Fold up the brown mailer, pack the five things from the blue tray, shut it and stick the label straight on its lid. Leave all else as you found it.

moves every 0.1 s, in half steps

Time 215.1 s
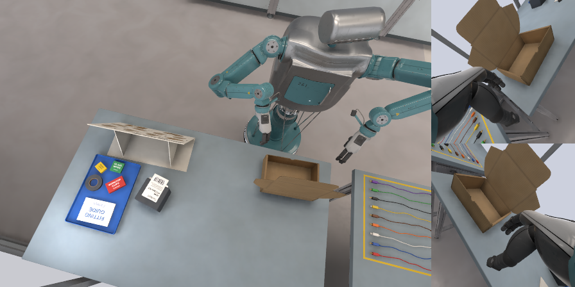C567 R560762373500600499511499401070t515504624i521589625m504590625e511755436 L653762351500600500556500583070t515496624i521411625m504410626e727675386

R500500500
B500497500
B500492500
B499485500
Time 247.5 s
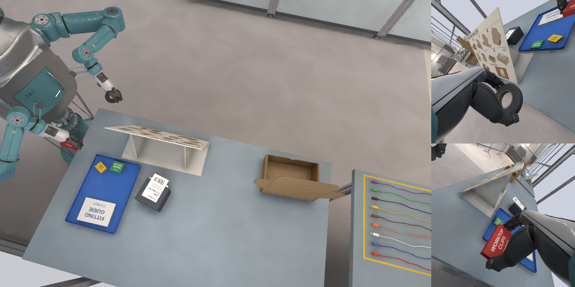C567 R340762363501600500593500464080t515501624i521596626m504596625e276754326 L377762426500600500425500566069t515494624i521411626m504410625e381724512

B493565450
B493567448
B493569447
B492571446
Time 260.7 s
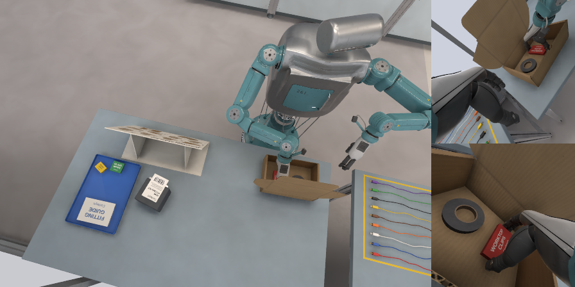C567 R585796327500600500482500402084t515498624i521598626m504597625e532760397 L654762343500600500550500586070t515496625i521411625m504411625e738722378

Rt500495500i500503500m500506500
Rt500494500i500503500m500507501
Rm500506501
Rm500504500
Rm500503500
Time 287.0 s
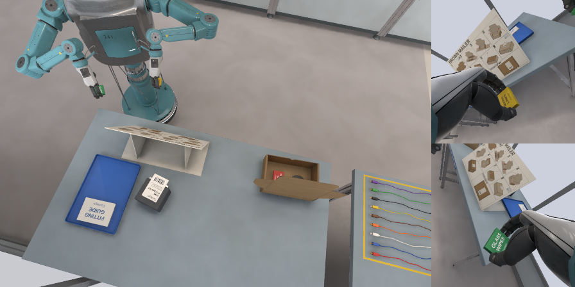C567 R359762434499600500535500406053t515513624i521580625m504581625e282743451 L431762447500600500499500600045t515484624i521424625m504424625e496724503

B496538468
B496533472
B497528477
B497523481
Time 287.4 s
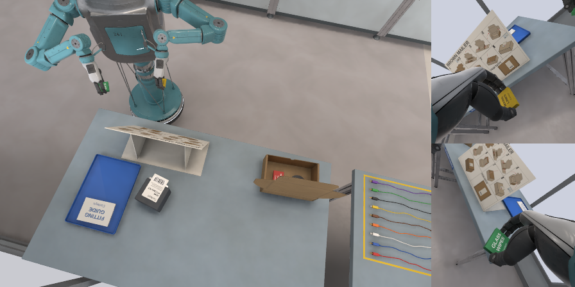C567 R363762439499600500527500404053t515513624i521580625m504581625e288743464 L437762446500600500507500600045t515484624i521424625m504424625e506724496

B498518485
B498513489
B499508494
hold
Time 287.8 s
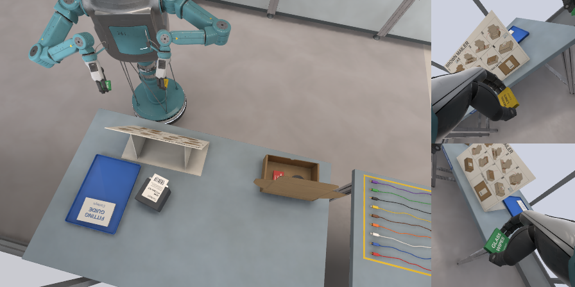C567 R365762441499600500524500403053t515513624i521580625m504581625e292743468 L439762446500600500510500599045t515484624i521424625m504424625e511724493

hold
hold
hold
hold
hold
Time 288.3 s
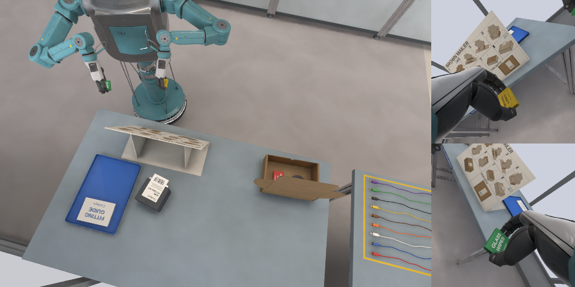C567 R365762441499600500524500403053t515513624i521580625m504581625e292743468 L439762446500600500510500599045t515484624i521424625m504424625e511724493

B501503500
B503507499
B504512498
B506517497
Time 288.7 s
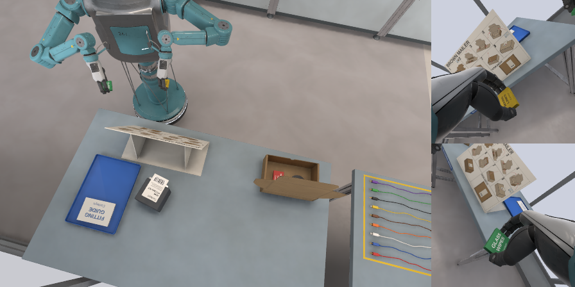C567 R367762440500600500524500403053t515513624i521580625m504581625e294743468 L441762445500600500510500599045t515484624i521424625m504424625e513724492

B507521497
B509526496
B510530496
B512534495
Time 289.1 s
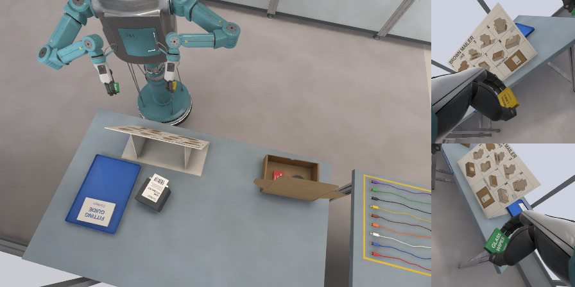C567 R377762437500600500523500403053t515513624i521580625m504581625e305743466 L451762441500600500512500599045t515484624i521424625m504424625e524724487

B513537495
B514541494
B516545493
B517548493
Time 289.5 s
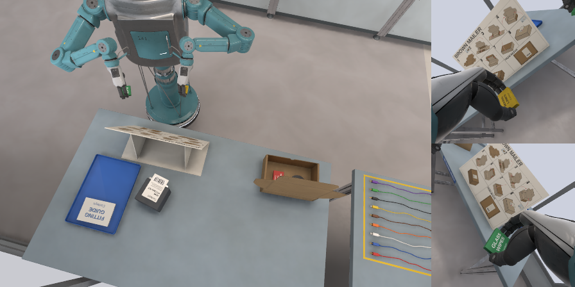C567 R391762433500600500521500402053t515513624i521580625m504581625e322743462 L465762436500600500513500599045t515484624i521424625m504424625e541724480

B518551493
B519554492
B520557491
B521560491
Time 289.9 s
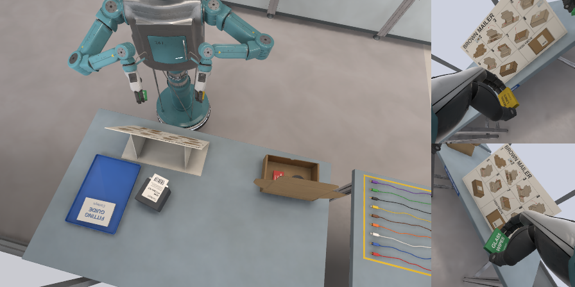C567 R415762425500600500519500402053t515513624i521580625m504581625e344743457 L489762426500600500516500599045t515484624i521424625m504424625e564724469

B522562491
B523563491
B523565490
B524567490
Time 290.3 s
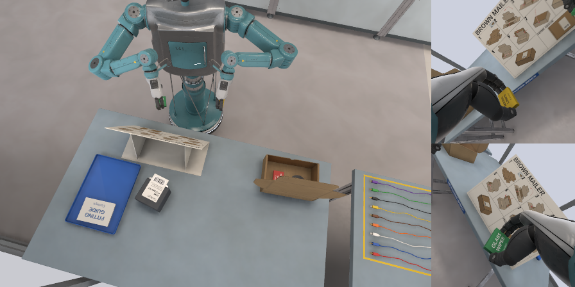C567 R440762416500600500516500401053t515513624i521580625m504581625e370743450 L515762415500600500519500598045t515484624i521424625m504424625e590724456

B524568490
B524568490
B524569490
B525569490
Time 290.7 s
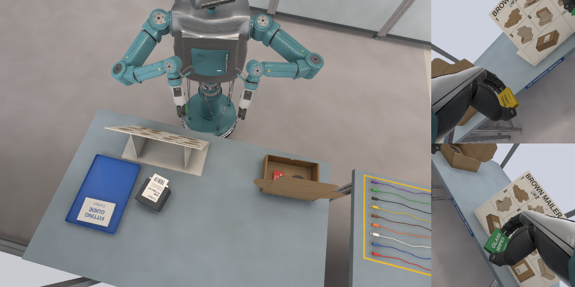C567 R467762406500600500513500401053t515513624i521580625m504581625e398743442 L541762403500600500522500598045t515484624i521424625m504424625e618724441

B525569490
B524569490
B524568490
B524567490
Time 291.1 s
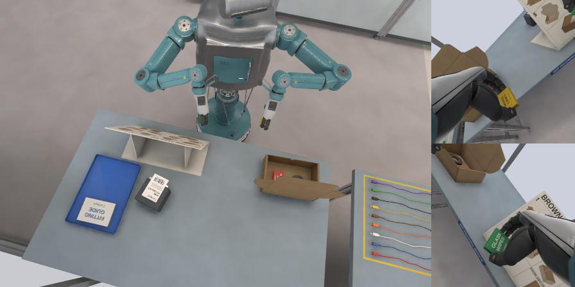C567 R494762395499600500509500400053t515513624i521580625m504581625e426743433 L568762389500600500525500597045t515484624i521424625m504424625e646724425

B523566490
B523564490
B522562491
B521561491
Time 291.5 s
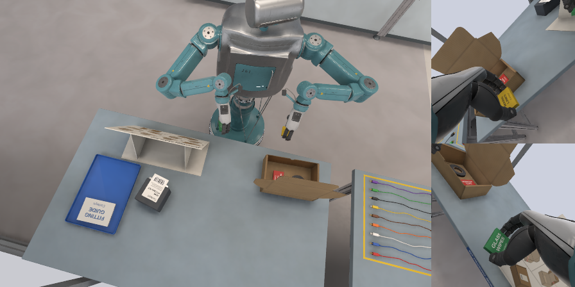C567 R519762383499600500506500400053t515513624i521580625m504581625e452743424 L593762375500600500528500596045t515484624i521424625m504424625e672724409

B520558492
B520555492
B519552492
B517549492
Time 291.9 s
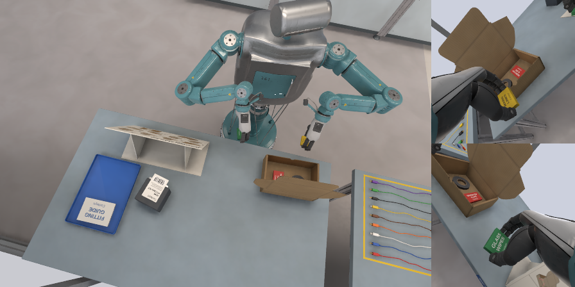C567 R540762373499600500504500400053t515513624i521580625m504581625e474743415 L614762363500600500530500595045t515484624i521424625m504424625e694724395

B516546493
B515543494
B514539495
B512535495
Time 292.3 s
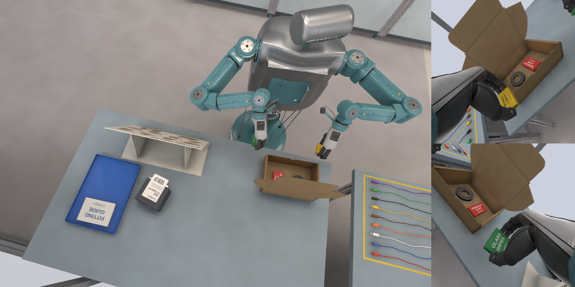C567 R557762364499600500502500400053t515513624i521580625m504581625e491743408 L630762353500600500532500595045t515484624i521424625m504424625e710724383

B511531495
B509527496
B508522497
B506518498
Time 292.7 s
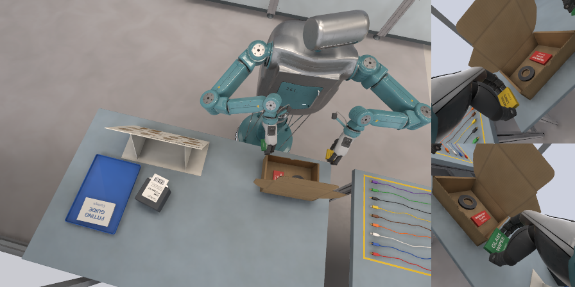C567 R567762359499600500501500400053t515513624i521580625m504581625e502743403 L640762347500600500533500594045t515484624i521424625m504424625e720724376

B505513498
B503509498
hold
hold
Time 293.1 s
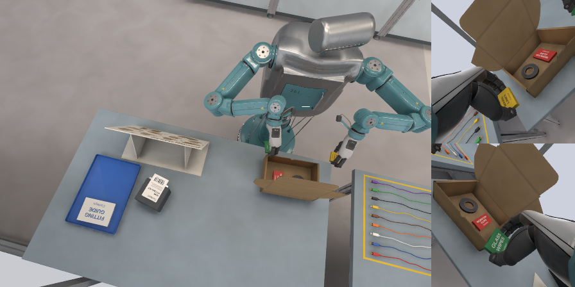C567 R570762357499600500500500400053t515513624i521580625m504581625e506743402 L643762344500600500534500594045t515484624i521424625m504424625e724724373

hold
hold
hold
L465504483500496500500
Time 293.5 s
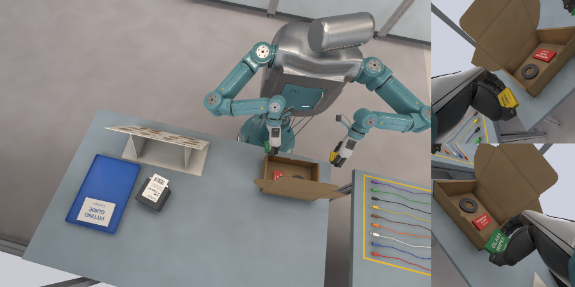C567 R570762357500600500500500400053t515513624i521580625m504581625e505743402 L643762345500600500534500594045t515484624i521424625m504424625e724724373

L428508465500490500500
L400512449500486500500
L391514445500486500500
L391520445498486500500e383508454
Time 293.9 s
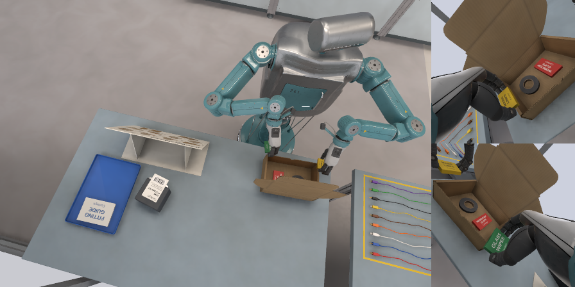C567 R570762357499600500500500400053t515513624i521580625m504581625e505743402 L624765335500600501525499597045t515484624i521424625m504424625e703727361

L401534445498486500500
L430564453
L464590466500496502500
L487596475
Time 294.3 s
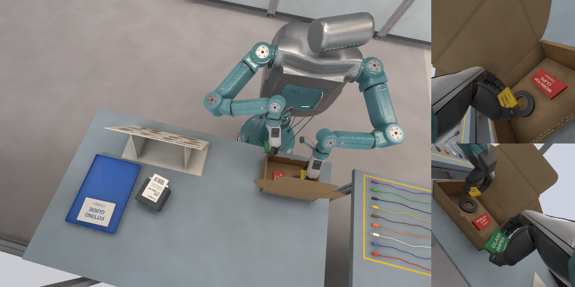C567 R570762357499600500500500400053t515513624i521580625m504581625e505743401 L609774326501600501519499598045t515484624i521424625m504424625e686732357

L496588481e494538509
L498572489
L501552496t500487498i499508499m501505499
L502530500t500496500i500503500m500502500
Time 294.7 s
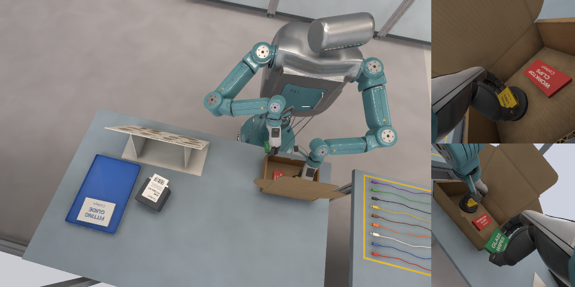C567 R570762357500600500500500400053t515513624i521580625m504581625e505743401 L608792322500600501518499598045t515484624i521424625m504424625e685739359

Lt500501500i500499500m500499500
Lt500501500i500499500m500499500
Lt500501500i500498500m500498500
Lt500502500i500498500m500497500
Lt500506500i500494500m500494500
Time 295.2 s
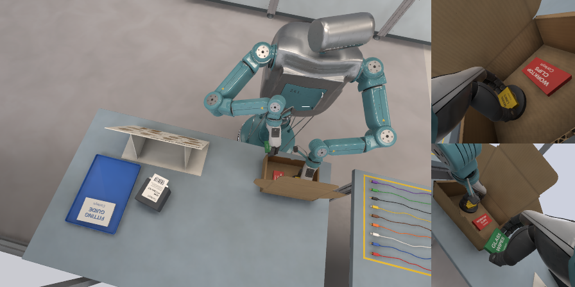C567 R570762357500600500500500400053t515513624i521580625m504581625e505743402 L608793323500600500519500598049t515486625i521422625m504421625e685740359

Rt499517498 Lt500507500i500492500m500492500
Lt500505500m500493500
Lt500501500m500495500
Lt500499500i500501500
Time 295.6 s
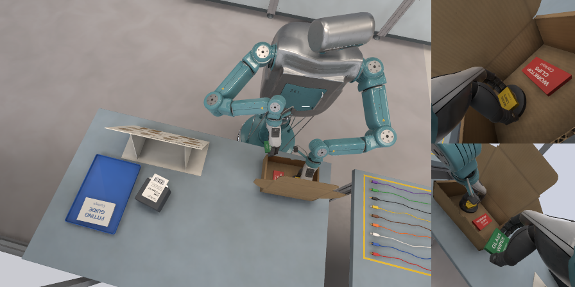C567 R570762357500600500500500400053t513513624i521580625m504581625e505743402 L608793323500600500519500598063t515492625i521414625m504414625e685740359

hold
Rt502517498
hold
L500496498
L500466500m499500501
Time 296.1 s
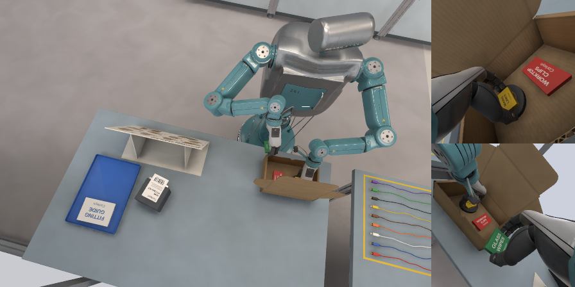C567 R570762357500600500500500400053t513513624i521580625m504581625e505743402 L609793322500600500519500598062t515491625i521415625m504413625e686740359

L499432504m500502500
L502406513e504452489
R503500495500502500500 L508394520t500504500i500496500m500498500e513444488
R522506464500508500500 L530400531500506500500t500505500i500495500m500496500
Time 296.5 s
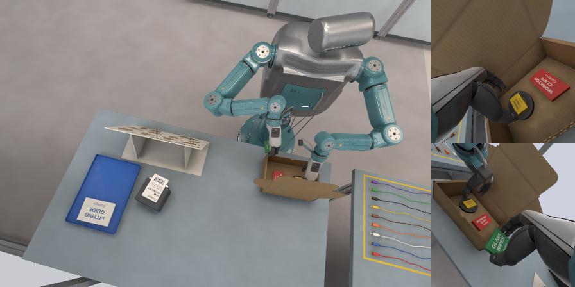C567 R570762357500600500500500400053t514513624i521580625m504581625e506743401 L609775325500600500518500598062t515492625i521415625m504414625e687731357

R545512428500514500500 L557422540500514498500
R563516401500520500500 L585452546500520498500
R567526391498522500500 L602478549500524500500
R551556408498518500500t503517498 L610492551502528500500
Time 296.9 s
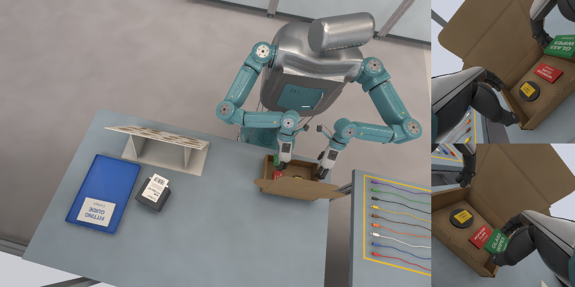C567 R582766338500600501487501401053t514513624i521580625m504581625e522744389 L625763334500600499531501595070t515496625i521411625m504411625e706726362

R528584432498512500500 L610496551502528498500e628484575
R509598457 L596496548502524498500
R499598473e505534517 L579496541502520500500
R497582487e499528516 L549498522502512500500
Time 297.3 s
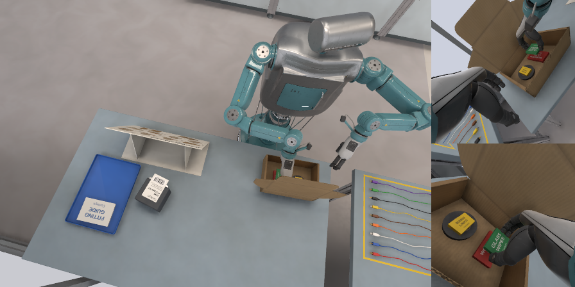C567 R585785328500600501481501402053t515512624i521580625m504580625e528750390 L645762344500600500548501588070t515496625i521411625m504411625e729723378

R497560495t500513498i500492499m500495499 L519500508
R498534500t500504500i500497500m500498500
Rt500499500i500501500m500501500
Rt500499500i500502500m500502500
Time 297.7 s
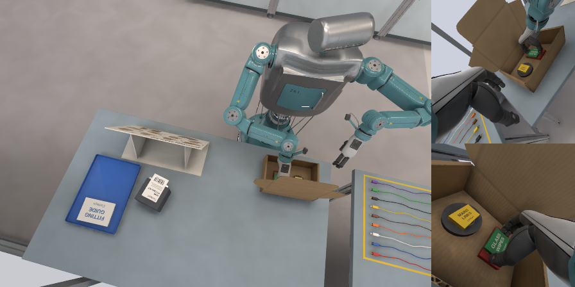C567 R585793327500600500482500402055t515510624i521580625m504581625e528753391 L648762345500600500549500587070t515496625i521411625m504411625e731723381

Rt500499500i500503500m500502500
Rt500498500i500503500m500503500
Rt500495500i500506500m500506500
Ri500508500m500508500
Ri500508500m500508500
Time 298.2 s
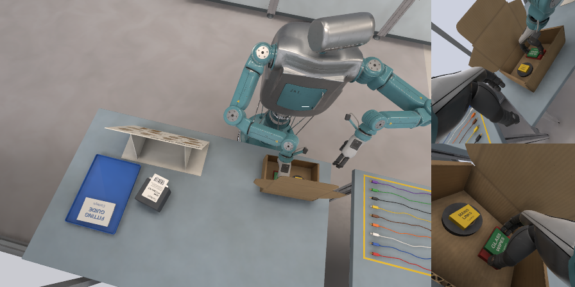C567 R585793327500600500482500402063t515507624i521585625m504585625e528753391 L648762345500600500549500587070t515496625i521411625m504411625e731723381

Rt500499500
Ri500501500
Ri500498500m500503501
hold
Ri500498500m500502501
R498498498m500501501
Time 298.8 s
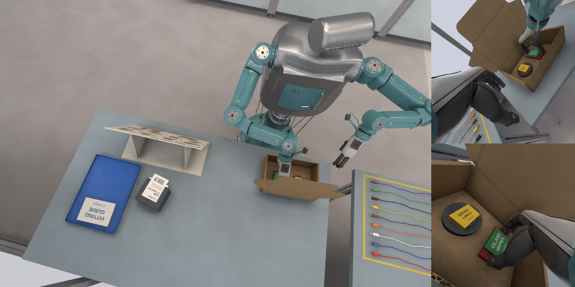C567 R585793327500600500481500402070t515505624i521589625m504591625e528753391 L648762345500600500549500587070t515496625i521411625m504411625e731723381

R500468500m500499500
R501432504m500497500
R503404513
R500394522500498500500t500499500i500501500m500499500e492454480
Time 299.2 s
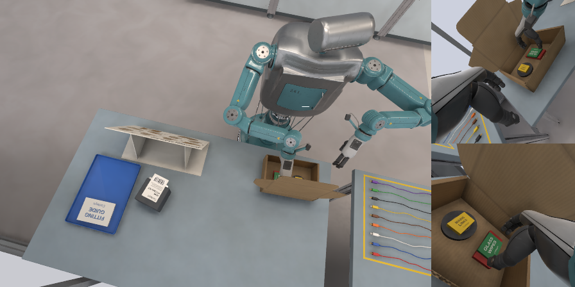C567 R585781328500600500481500402069t515505624i521589625m504589626e528749389 L648762345500600500549500587070t515496625i521411625m504411625e731723381

R480402539500492500500e469456494
R455422558502484500500
R432454574502478500500
R418480581500474500500
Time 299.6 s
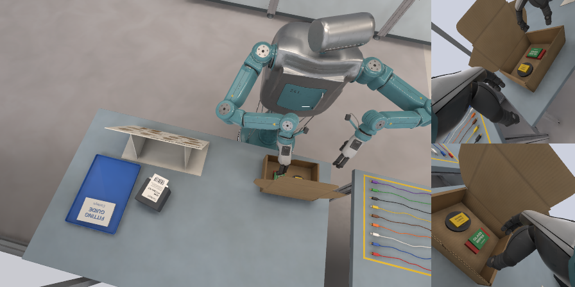C567 R577764339500600500492500400070t515504624i521589625m504589626e516743392 L648762345500600500549500587070t515496625i521411625m504411625e731723381

R411492584502470500500
R412494582502470500500
R421496576502474500500
R436496564502478500500
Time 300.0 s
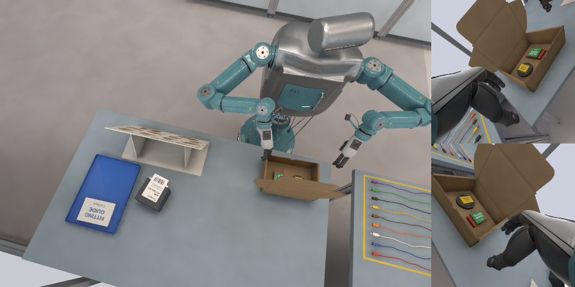C567 R561763354500600499510499400070t515504624i521589625m504589626e495741413 L648762345500600500549500587070t515496625i521411625m504411625e731723381

R462498537502486500500e459474563
R485500513
hold
hold
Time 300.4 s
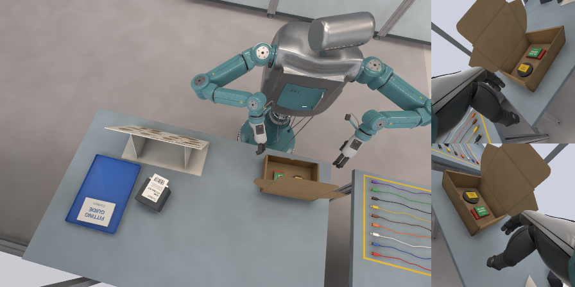C567 R554762361500600500518500402070t515504624i521589625m504589626e490737421 L648762345500600500549500587070t515496625i521411625m504411625e731723381

hold
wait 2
R498500500
hold
hold
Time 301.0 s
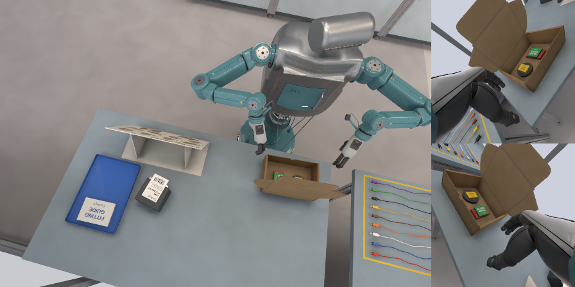C567 R554762361500600500518500402070t515504624i521589625m504589626e490737421 L648762345500600500549500587070t515496625i521411625m504411625e731723381

hold
B500499500
B498496500
B497491501
L498498502 B495486501
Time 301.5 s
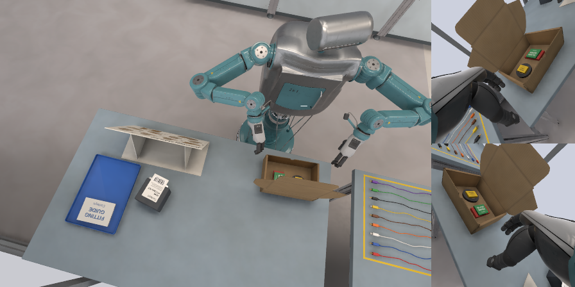C567 R552762362500600500518500402070t515504624i521589625m504589626e488737422 L646762347500600500549500587070t515496625i521411625m504411625e730723382

B494482501
B492478501
B491473502
B489469502
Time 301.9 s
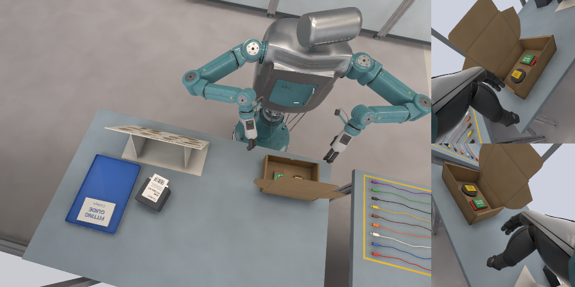C567 R542762367500600500519500402070t515504624i521589625m504589626e479737427 L636762352500600500549500587070t515496625i521411625m504411625e721722387

L498500502 B488465503
B486462503
B485458503
B484454503
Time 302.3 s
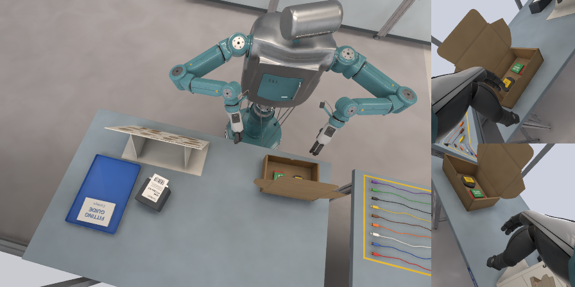C567 R527762376500600500519500402070t515504624i521589625m504589626e464737434 L621762362500600500548500588070t515496625i521411625m504411625e706723397

B483451503
B482448504
B481445504
B479442504
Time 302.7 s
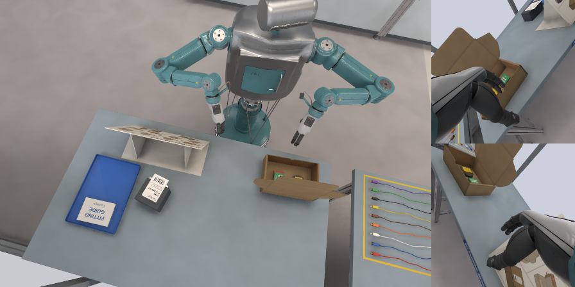C567 R506762387500600500521500402070t515504624i521589625m504589626e443737444 L600762374500600500547500588070t515496625i521411625m504411625e685723409

B478440504
B478438504
B478436505
B477434505
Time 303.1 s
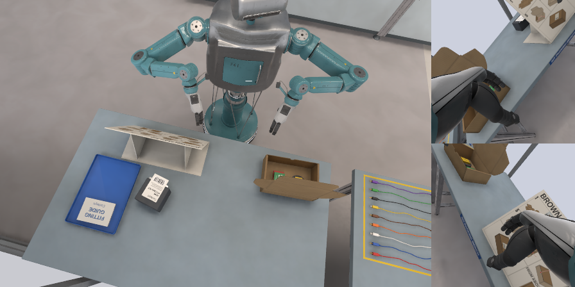C567 R481762400500600500522500402070t515504624i521589625m504589626e418737456 L575762388500600500545500589070t515496625i521411625m504411625e660723424

B477433505
B476432504
B476431504
B476430505
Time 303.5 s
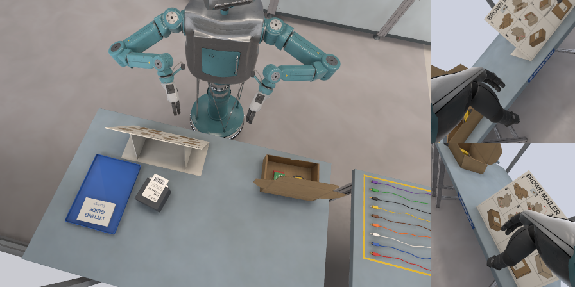C567 R456762412500600500523500403070t515504624i521589625m504589626e389737469 L551762401500600500544500590070t515496625i521411625m504411625e633723440

B476431505
B476431505
B476432505
B476432505
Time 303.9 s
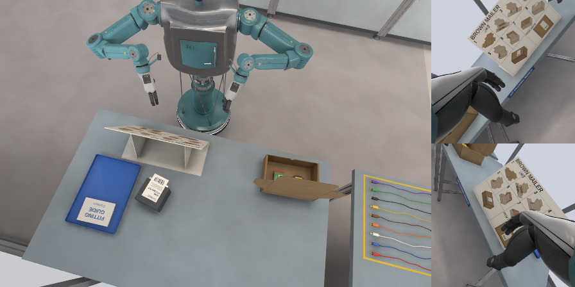C567 R425762427500600500525500403070t515504624i521589625m504589626e361737481 L520762417500600500543500590070t515496625i521411625m504411625e604723456

B477433505
B477435504
B478437504
B479438504
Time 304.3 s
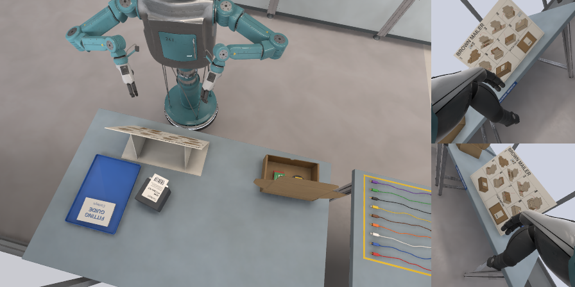C567 R399762439500600500526500403070t515504624i521589625m504589626e333737492 L493762431500600500542500591070t515496625i521411625m504411625e577723471

B479440504
B480443504
B481446504
B482449504
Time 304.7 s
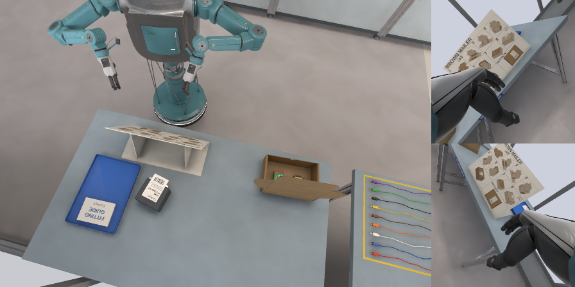C567 R376762449500600500527500404070t515504624i521589625m504589626e309737502 L470762442500600500540500591070t515496625i521411625m504411625e553723484

B483452504
B484456503
B486459503
B487463502
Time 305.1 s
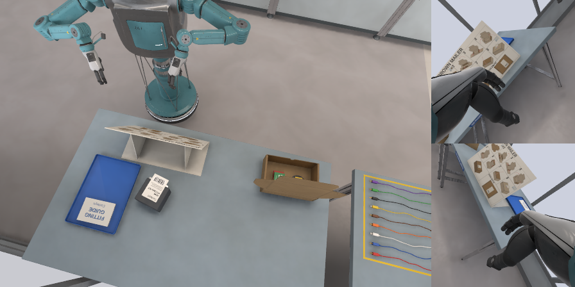C567 R358762456500600500528500404070t515504624i521589625m504589626e290737509 L453762451500600500540500592070t515496625i521411625m504411625e534723493

B488467502
B490471502
B491475502
B493479502
